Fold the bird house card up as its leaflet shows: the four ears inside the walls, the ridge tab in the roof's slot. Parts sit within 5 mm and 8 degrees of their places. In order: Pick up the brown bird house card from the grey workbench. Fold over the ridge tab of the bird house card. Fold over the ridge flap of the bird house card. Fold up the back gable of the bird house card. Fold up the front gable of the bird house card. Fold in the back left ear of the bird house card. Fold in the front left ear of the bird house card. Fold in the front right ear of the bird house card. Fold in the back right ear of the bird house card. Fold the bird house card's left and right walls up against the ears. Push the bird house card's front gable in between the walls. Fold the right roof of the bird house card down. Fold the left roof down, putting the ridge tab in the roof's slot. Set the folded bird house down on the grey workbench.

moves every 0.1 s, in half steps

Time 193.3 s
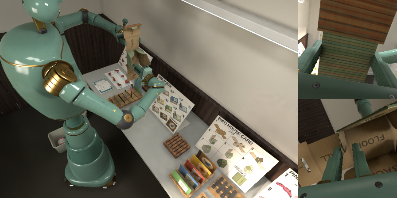C546 R487664479436495576513401505034e481666378 L484628485545483412411501454080e396628567

hold
R512500482502502498500
R538502453
R556508438516504484500
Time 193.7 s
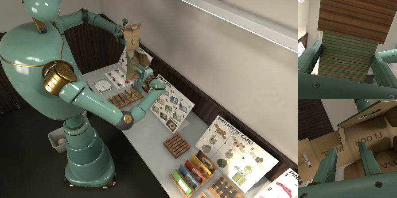C546 R491665475437495577512401504038e481665376 L484628485545483412411501454080e396628567

R557512446541510458500
R546516466559514440500
R535518487564516435500
R529518502564516435500
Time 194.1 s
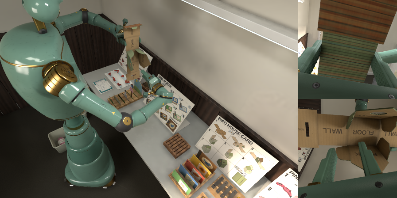C546 R501668466441489580474409469038e480666375 L485628485545483412411501454080e396628567

R524516511564516435500
R520516517566516435500
R516516526566516435500
R509514537564518435500
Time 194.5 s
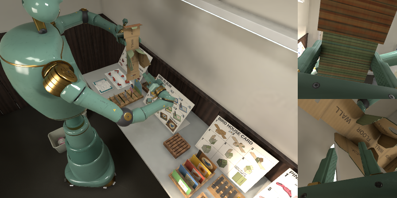C546 R506672470442479579435454440038e480669386 L485628485545483412411501454080e396628567

R504514546564518435500
R491508552550514449500
R471492556525508475500
R464486547
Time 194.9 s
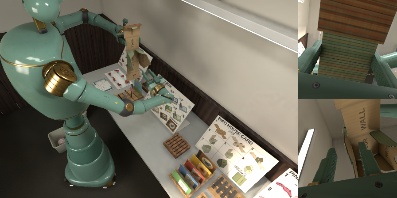C546 R505673479441473576421500439038e479669399 L485628485545483412411501454080e396628567

R470486532500500498500
R482490518
R493496509
R498500502
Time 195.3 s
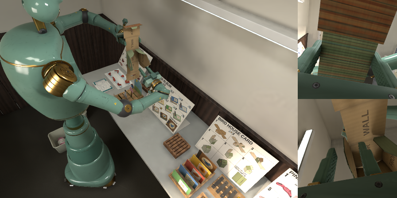C546 R500671486440473576421502439038e478670399 L484628485545483412411501454080e396628567

hold
hold
hold
R498498500500500500495
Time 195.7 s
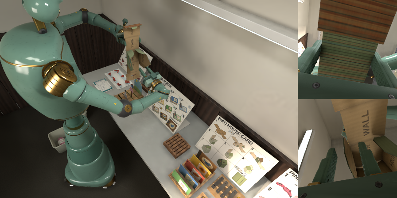C546 R500671486441473576421502439038e478671399 L484628485545483412411501454080e396628567

hold
R500500500500500500495
hold
R498498498500500500495
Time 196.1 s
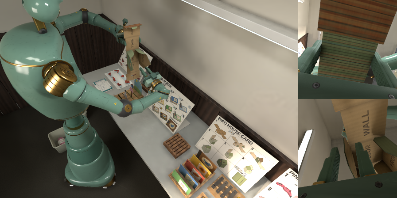C546 R500671486441473576421501439028e478671399 L484628485545483412411501454080e396628567

hold
R500500500500500500495
R500500500
R500500500500500500495
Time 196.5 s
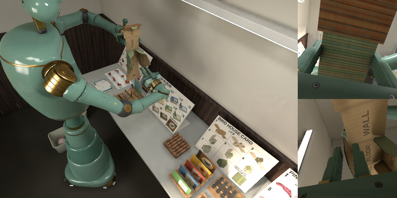C546 R500671486441473576421501439018e478671399 L484628485545483412411501454080e396628567

hold
R498498500500500500496
hold
R498498498500500500497
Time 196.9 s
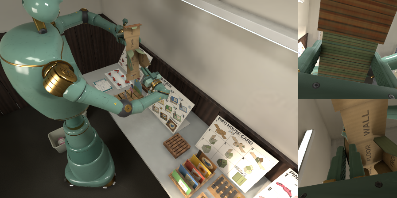C546 R500671486441473576421501439008e478671399 L484628485545483412411501454080e396628567

R500500498
R500500500500500500497
hold
hold
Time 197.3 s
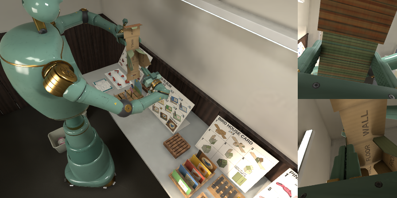C546 R500671486440473576421501439001e478671399 L485628485545483412411501454080e396628567

hold
R498500498497502504500
R491498493478506529500
R482496486459510556500
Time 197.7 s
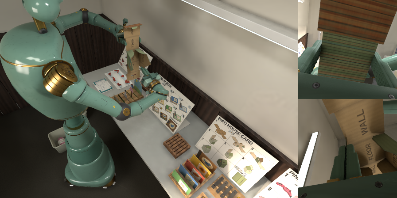C546 R498671485446474580421484441001e476673396 L485628486545483412411501454080e396628567

R475492481453512569500
R475488481453512573500
R478486487453512575500
R481484490455512574500e476504426
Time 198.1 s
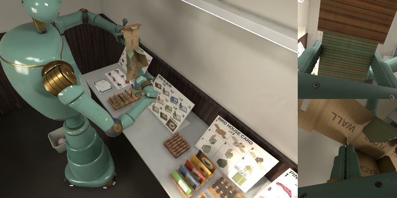C546 R494669482465480591436434461001e467680377 L484628485545483412411501454080e396628567

R485480492456506576500e496486438
R487478494458500576500e520466449
R491476495460498576500
R494476497460498578500
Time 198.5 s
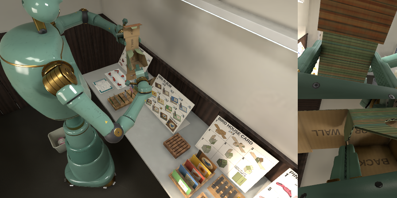C546 R492665481476494597482402490001e470674365 L484627485545483412411501454080e395628567

R498474500458496578500
R500474502458496576500
R504476503460496576500
R507476505460496576500
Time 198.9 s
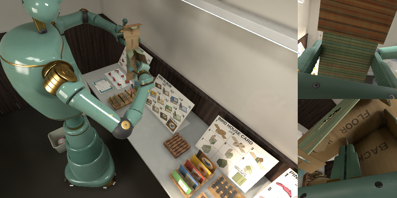C546 R492660482474512596544413523001e481659362 L484627485545483413411501454080e395628567

R509478507460498576500
R511478507463498571500
R506484503478498545500
hold
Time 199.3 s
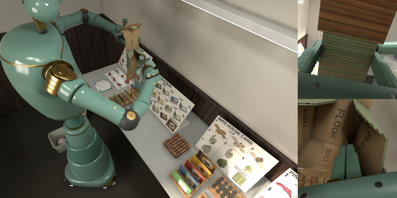C546 R495657483466522592573445540001e487649365 L484627485545482412411501454080e396628567

hold
hold
R498494500502500502500
hold
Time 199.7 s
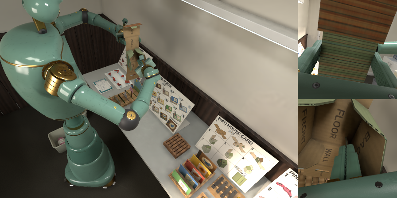C546 R495657482467522592574445540001e487648365 L484627485545482412411501454080e396628567

R498496500
hold
hold
R496496499507498493500
R492504497523498463500
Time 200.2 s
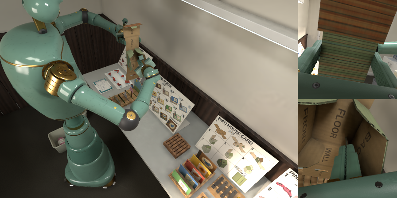C546 R494657482467521592570440539001e487649365 L484627485545482412411501454080e396628567

R485512494542500432500
R483518492551500415500
R485520492553500410500
R492524497553500410500
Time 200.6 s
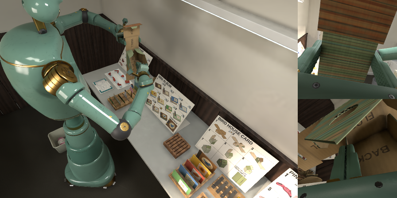C546 R492661481476505597519402510001e479661362 L484627485545483412411500454080e396628567

R496524501548502417500
R498516500531502447500
hold
hold
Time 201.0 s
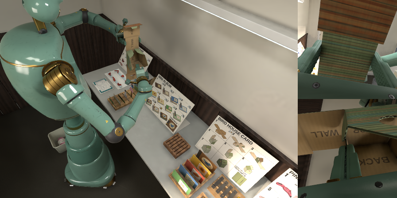C546 R492664481476495597487401492001e471673364 L484627485545483412411501454080e396628567

hold
R498500500500500500537
hold
hold
hold
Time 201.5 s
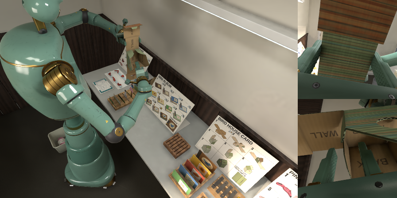C546 R491664481476495597487401492038e471672364 L484628485545483412411501454080e396628567

R502502488
R507502465
R513502442
R517504427
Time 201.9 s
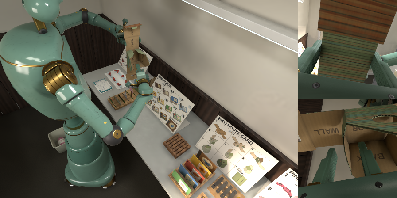C546 R493665474477496597487401492038e470671359 L484628485545483412411501454080e396628567

R514502440502498500500
R506500469
hold
hold
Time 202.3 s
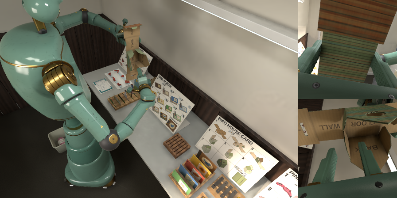C546 R495665466476495597487401492038e468670354 L484628485545483412411501454080e396628567

hold
R510500468497500506500
R519500445492498515500
R523496461482492535500
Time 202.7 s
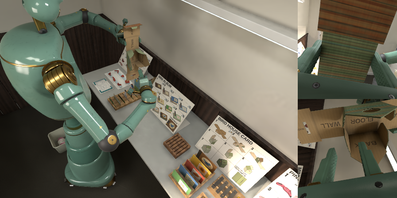C546 R497665461476496597493400494038e467668350 L484628485545483412411501454080e396628567

R523490493475486556500
R523486509468484567500
R524484511466486567500
R523484509466486567500
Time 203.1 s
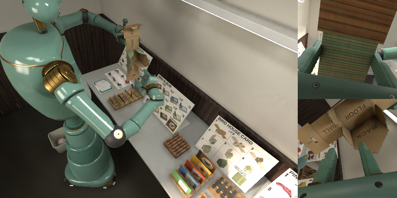C546 R502663461466503594536408516038e475660353 L485628486545483412411501454080e396628567

R523484507468486567500
R523482507468486567500
R523482509466484565500
R521482509466484565500
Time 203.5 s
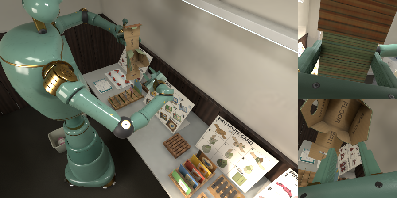C546 R507660462456505590568437537038e483654361 L484628485545483412411501454080e396628567

R521482509466486567500
R523480507468486567500
R520480512470486560500
R494488533481492539500
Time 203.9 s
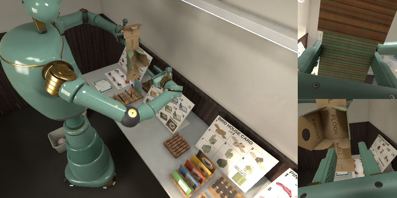C546 R512655464444500583583493556038e489650372 L484628485545483412411501454080e396628567

R469496553
R462498549
R472498534
R486500516
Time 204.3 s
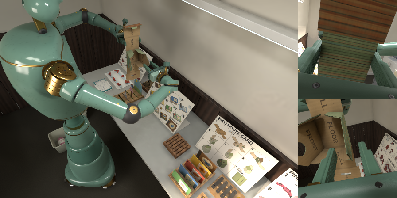C546 R506655474443499582582499557038e489651376 L484628485545483412411501454080e396628567

hold
hold
hold
R498498500500500500462
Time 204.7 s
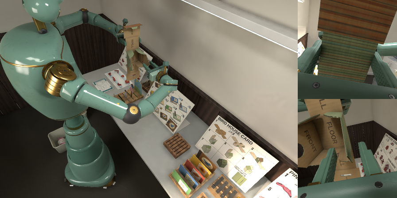C546 R506655474443499582582499557038e489652376 L485628485545483412411501454080e396628567

hold
hold
hold
hold
hold
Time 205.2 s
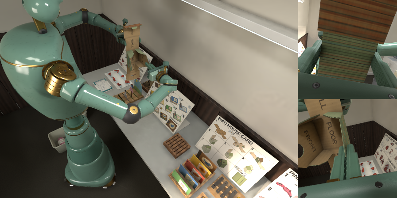C546 R506655475443499582582499557001e489652376 L484628485545483412411501454080e396628567

L500500500500500500529
hold
hold
L498498498
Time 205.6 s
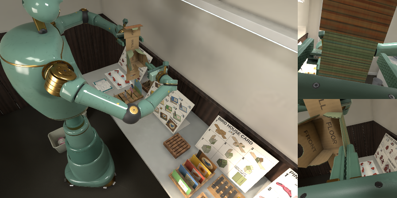C546 R506655474443499582582499557001e489652376 L485628485545483412411501454109e396628567

L493500507
L485504524
L477512541503500496500
L474522550507500489500
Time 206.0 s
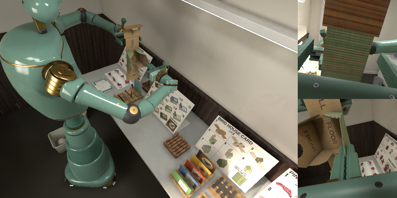C546 R506655474443499582582499557001e489652376 L481630491545483412411503454109e392628569

R498498500 L482528545515498476500
L493530527527496458500
R500496498 L502532514535494447500
R500496498498500500500 L508532511537494443500
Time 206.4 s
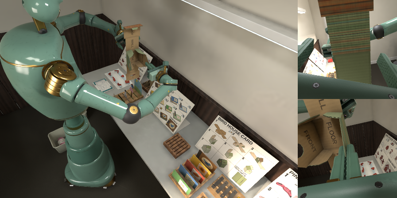C546 R506655474443499582582500557001e489652376 L480636497543487411420540456109e388631570

L506532511535494445500
L504530512535494445500
R498498500 L504530512535494445500
R498498500 L506532511535494445500
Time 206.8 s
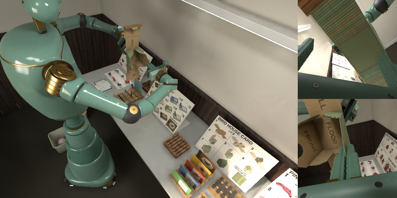C546 R506654475443500582582500557001e489651376 L481642499543492410442575466109e389636569

R498498500 L508532511535494445500
R498498500 L506532511537494445500
R498496500 L506532513537494443500
L506530513535494443500
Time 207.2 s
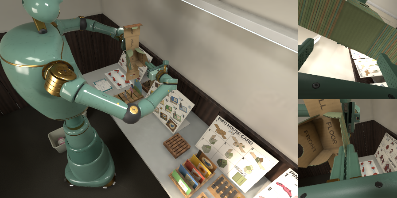C546 R506654475443500582582500557001e489651376 L483649502544498410480597488109e388641568

L505524509527494458500
L503512506514496480500
hold
hold
hold
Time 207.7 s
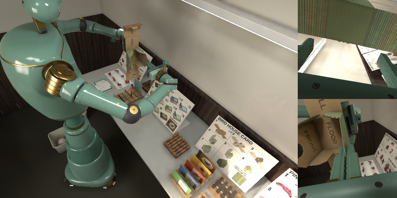C546 R506654475443500582582500557001e489651376 L484652504546500411500600500109e387644568

L510492468e516494496
L520486441500498500500e531494490
L524490436
L522496451
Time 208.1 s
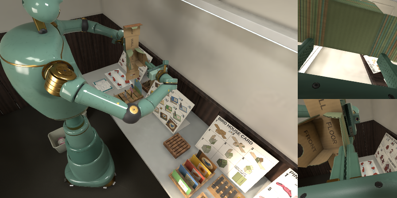C546 R506654475443500582582500557001e489651376 L487651494547500412500600500109e392643566

R500498500 L516500470
R503498504500496500500 L510500481
R507500509500486500500 L506500485
R510498513500478498500 L506498485
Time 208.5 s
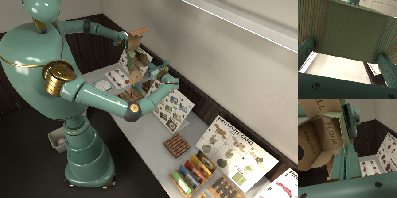C546 R507654475439500580580500561001e490650380 L490651490547500412500600500109e396644564

R508498513500484498500 L506498485
R503498510500492500500 L506498485
L506500481
L505498479
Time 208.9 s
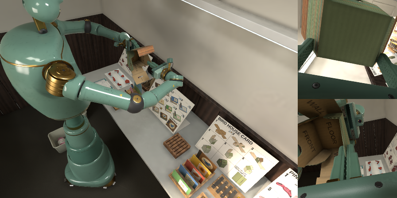C546 R508654476433500574574500567001e492647388 L491651488547500412500600500109e398644563

L507498477
L509498477
R496500499500506500500 L508500471
R491500495500512500500 L507498465
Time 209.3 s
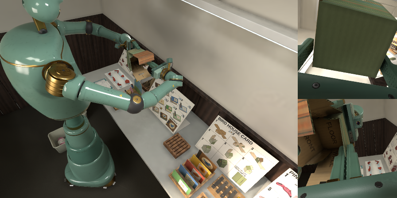C546 R508654477434500575575500566001e491648386 L493651482547500412500600500109e401645561

R489500489500516500500 L503498459
R487498490500518500500 L503498459
R487498490500518500500 L504500465
R489500491500518502500 L506498469
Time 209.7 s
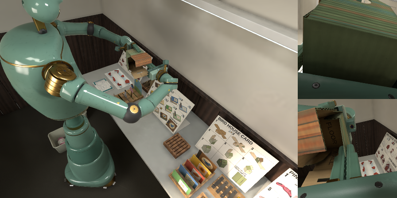C546 R505654475444501583583500556001e489651375 L494651474547500412500600500109e405645558

R491500493500516502500 L505498477
R491498495500512500500 L504498483
R491498495500508500500 L503500490
R494500497500506500500 L501500494
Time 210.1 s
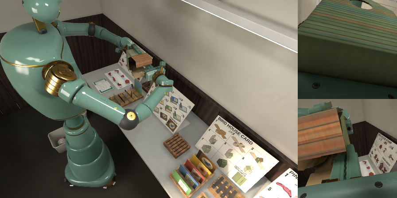C546 R504654473451500587587500549001e486653368 L495650470547500412500600500109e407646556

hold
hold
hold
L500500498500500500496
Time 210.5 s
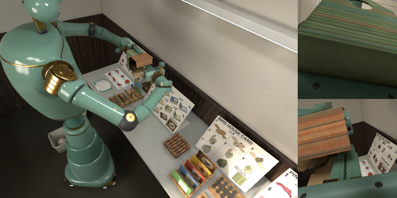C546 R504654473453500588588500547001e486653367 L496651470547500412500600500109e407646556

hold
L499500496500500500496
hold
L500498498500502500496
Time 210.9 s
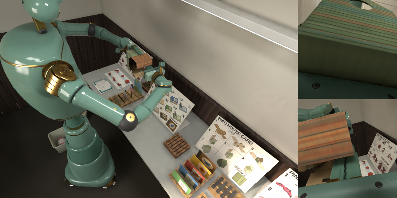C546 R504654473453500588588500547001e486653367 L496651470548500412500600500098e407646556

hold
L500500498500500500496
hold
L497500496500502500496
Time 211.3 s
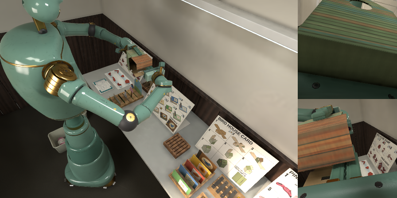C546 R504654473453500588588500547001e486653367 L496651470548500412500600500092e407646556

hold
L500498498500500500496
L500498498
L500498498500500500496
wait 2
